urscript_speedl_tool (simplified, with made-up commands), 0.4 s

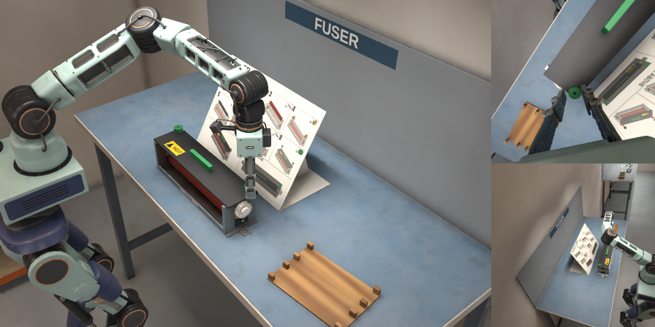R -5 883 1060, 0 100 -1, -1 1 100, 36. Base. Camera 1013, -1 61 79, 100 2 0

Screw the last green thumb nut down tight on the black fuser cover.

speedl(in_tool([0.000, 0.000, 0.001, -0.01, 0.01, -1.99]), a=5)
rq_move(190)
set_base([0.000, 0.000, 0.000])
